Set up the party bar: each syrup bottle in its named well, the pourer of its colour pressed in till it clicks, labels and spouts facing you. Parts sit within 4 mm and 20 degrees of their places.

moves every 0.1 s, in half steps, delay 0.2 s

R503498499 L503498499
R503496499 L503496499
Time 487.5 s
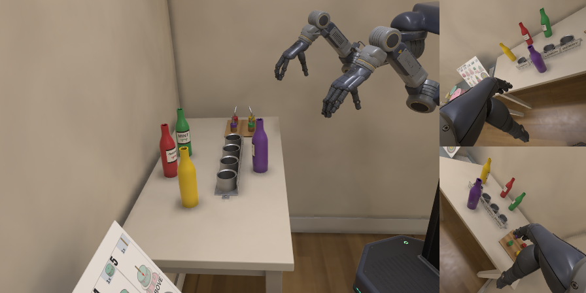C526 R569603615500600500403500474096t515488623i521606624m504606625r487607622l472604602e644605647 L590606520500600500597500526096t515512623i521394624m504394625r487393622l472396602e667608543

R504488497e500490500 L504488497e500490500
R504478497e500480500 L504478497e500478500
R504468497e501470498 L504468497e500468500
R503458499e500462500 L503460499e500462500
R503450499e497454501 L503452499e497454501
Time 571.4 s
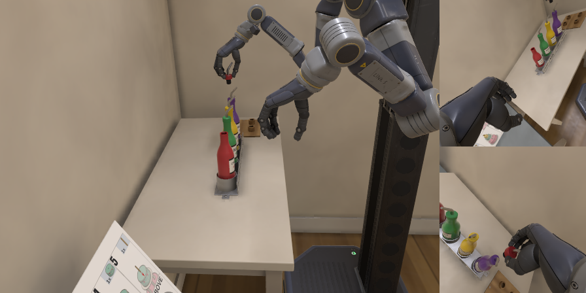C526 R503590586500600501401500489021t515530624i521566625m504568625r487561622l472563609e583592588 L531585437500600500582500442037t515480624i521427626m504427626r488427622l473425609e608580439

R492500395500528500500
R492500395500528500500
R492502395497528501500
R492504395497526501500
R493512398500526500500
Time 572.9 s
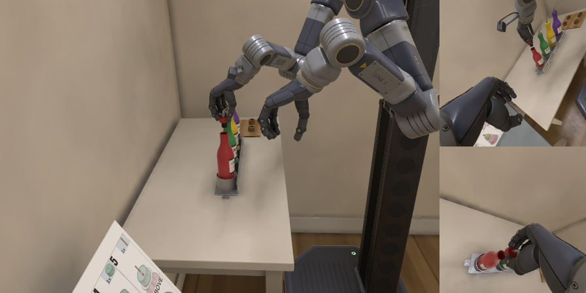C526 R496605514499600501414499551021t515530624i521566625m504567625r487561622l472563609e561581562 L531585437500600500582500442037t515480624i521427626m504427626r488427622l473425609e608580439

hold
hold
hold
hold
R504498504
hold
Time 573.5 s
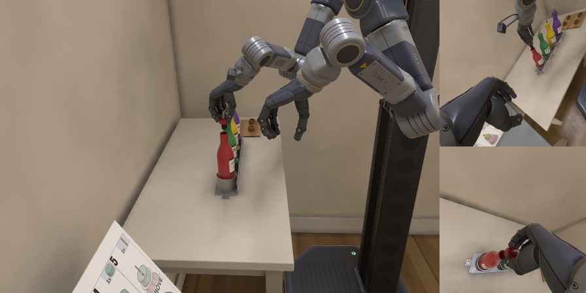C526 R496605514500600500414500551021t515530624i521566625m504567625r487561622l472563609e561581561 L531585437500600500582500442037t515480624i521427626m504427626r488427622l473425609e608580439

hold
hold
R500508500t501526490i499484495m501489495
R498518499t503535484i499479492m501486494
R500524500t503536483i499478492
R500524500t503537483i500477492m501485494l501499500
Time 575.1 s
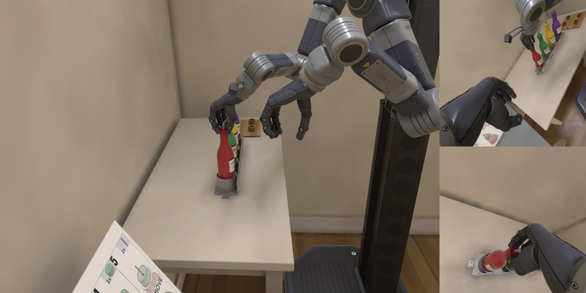C526 R495615513497600499414498551020t511531623i520564625m504569624r487561622l473562609e563582562 L532585437500600500582500442037t515480624i521427626m504427626r488427622l473425609e608580439

R504510509e496502507
R504494509
R504484506
R504480504
R505484503t506530487i500482494m501487496
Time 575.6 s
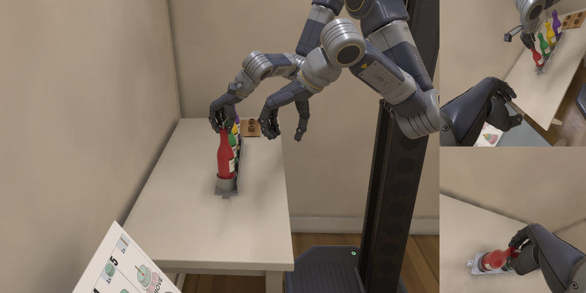C526 R495614513499600500414499551020t512531623i520565625m503569625r487561622l473562609e562582563 L531586437500600500582500443037t515480624i521427626m504427626r488427622l473425609e608580439

Rt504526490i500484495m501489497
hold
hold
R499504502
R501510503
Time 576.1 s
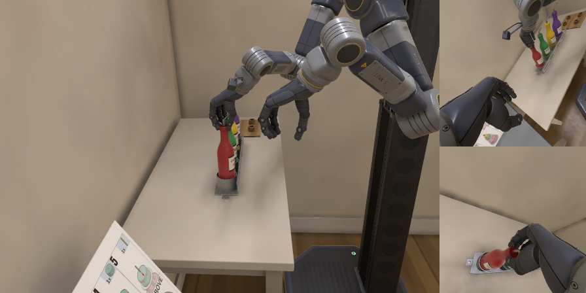C526 R495612514500600500414500551021t513531624i521565625m504569626r487561622l473562609e562582563 L531585437500600500582500442037t515480624i521427626m504427626r488427622l473425609e608580439

R503514504
R502514501
hold
Rt503530487i499482494m501488496
Rt504534485i499480493m501487496
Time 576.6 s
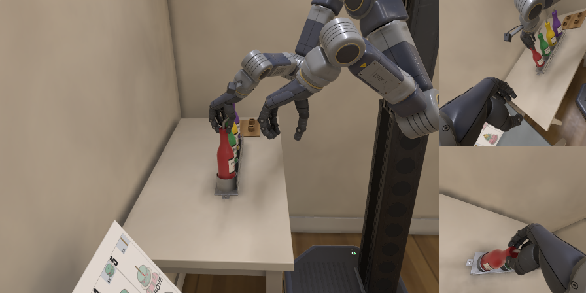C526 R495614514499600500414500551021t513531624i521565625m504569626r487561622l473562609e562582563 L531585437500600500582500442037t515480624i521427626m504427626r488427622l473425609e608580439

Rt504537482i499478492m501486495
Rt503529488i499483494m501489496
Rt501510497i500494498m500496499
Rt500499500i500501500m500501500r500501500l500501500
R504502504t500498500i500502500m500502500r500503500l500503500
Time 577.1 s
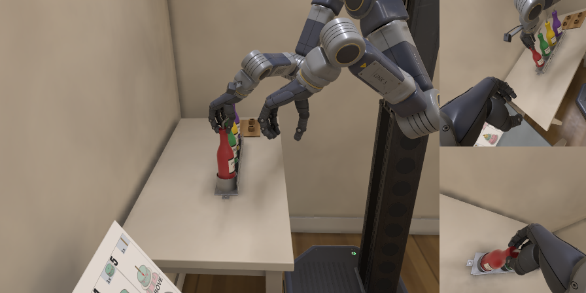C526 R495614514499600500414500551021t513531624i521565625m504569625r487561622l473562609e562582563 L531585437500600500582500442037t515480624i521427626m504427626r488427622l473425609e608580439

R503498504t500497500i500503500m500503500r500504500l500504500
R503490504t500497500i500504500m500504500r500505500l500505500
R504476500t501487500i500512500m500511500r500512500l500514500
R511452496t502487501m500508500r500513500l500514500
R519432494m500504500r500512500l500511500
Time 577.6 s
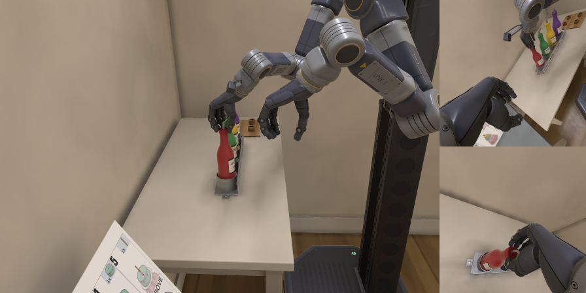C526 R495613514500600500414500551031t513526624i521570625m504573626r487566622l473568609e562582563 L531585437500600500582500442037t515480624i521427626m504427626r488427622l473425609e608580439

R516424499500498500500r500506500
R509430509501496498500
R505448530499490497500
R509466549498482499500
R514474572500472500500
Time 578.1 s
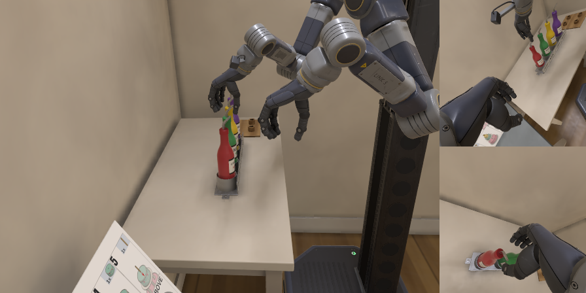C526 R498597513500600500413500550050t515514625i521579625m504580626r487580622l473582610e559579560 L531585437500600500582500442037t515480624i521427626m504427626r488427622l473425609e608580439

R515472586500466500500
R516472593500464500500
R516472593500464500500
R515472592500464500500
R515472592500464500500
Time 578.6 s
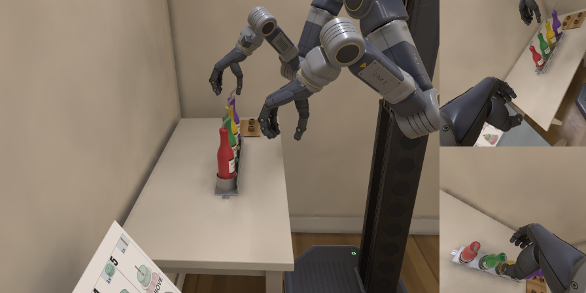C526 R501588535501600499403501523051t515514625i521579625m504580626r487580622l473582610e564586574 L531585437500600500582500442037t515480624i521427626m504427626r488427622l473425609e608580439

R516472593502464501500
R516470593502464501500
R516470593500464500500
R516472593500464500500
R515474586500466500500
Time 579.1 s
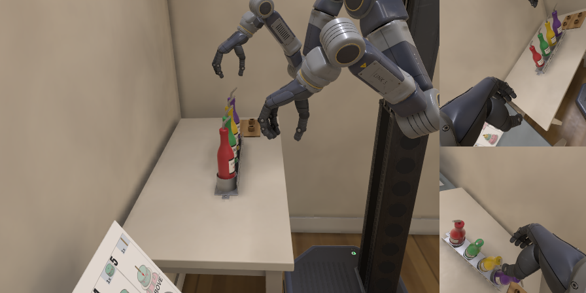C526 R504581557500600500400500492051t515514625i521579625m504580626r487580622l473582610e572590584 L531585437500600500582500442037t515480624i521427626m504427626r488427622l473425609e608580439

R512476575500470500500
R509482554500480500500
R508490533501488498500
R505496516501494498500
R503498504
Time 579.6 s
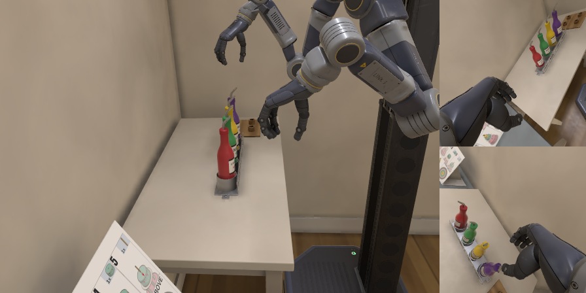C526 R507574579500600499407500464051t515514625i521579625m504580626r487580622l473582610e570588591 L531585437500600500582500442037t515480624i521427626m504427626r488427622l473425609e608580439

hold
hold
hold
hold
hold
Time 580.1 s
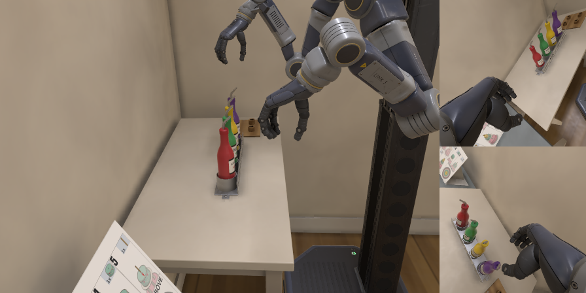C526 R507574580501600500407501462051t515514625i521579625m504580626r487580622l473582610e569588592 L531585437500600500582500442037t515480624i521427626m504427626r488427622l473425609e608580439

hold
hold
hold
hold
hold
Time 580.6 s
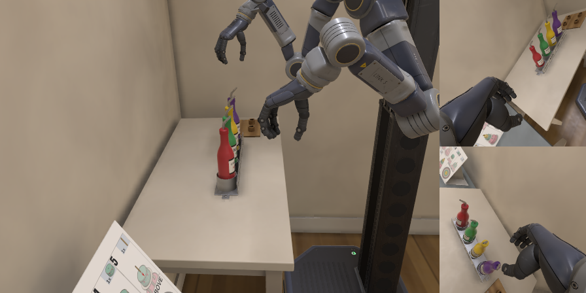C526 R507574580501600500407501462051t515514625i521579625m504580626r487580622l473582610e569588592 L531585437500600500582500442037t515480624i521427626m504427626r488427622l473425609e608580439

done
